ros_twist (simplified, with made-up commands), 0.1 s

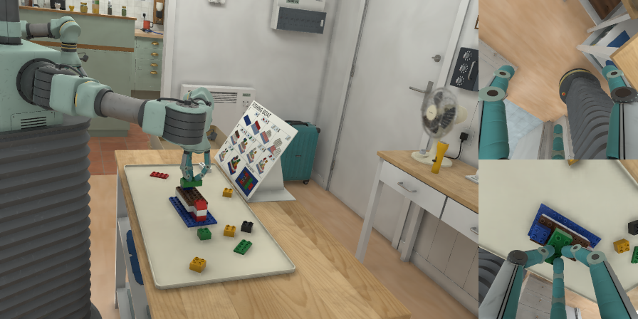R 394 -381 119, 0 0 -100, -39 -92 0, 14, tips 0 -16 146, 12 8 146, -12 8 146. L 417 408 230, 0 0 -100, 70 -71 0, 142, tips 0 82 147, 71 -41 147, -71 -41 147. Base. Camera -472 -1247 648, 73 58 -35, 65 -75 12

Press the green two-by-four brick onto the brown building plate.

right_twist: {linear: {x: 0.000, y: 0.004, z: -0.036}, angular: {x: -0.04, y: 0.00, z: 0.00}}
right_gripper: {position: 0.000}
right_thumb: {thumb_x: 0.000, thumb_y: 0.000, thumb_z: 0.000}
right_index: {index_x: 0.000, index_y: 0.000, index_z: 0.000}
right_middle: {middle_x: 0.000, middle_y: 0.000, middle_z: 0.000}
left_twist: {linear: {x: 0.000, y: 0.000, z: 0.000}, angular: {x: 0.00, y: 0.00, z: 0.00}}
left_gripper: {position: 0.142}
left_thumb: {thumb_x: 0.000, thumb_y: 0.000, thumb_z: 0.000}
left_index: {index_x: 0.000, index_y: 0.000, index_z: 0.000}
left_middle: {middle_x: 0.000, middle_y: 0.000, middle_z: 0.000}
cmd_vel: {linear: {x: 0.000, y: 0.000}, angular: {z: 0.00}}
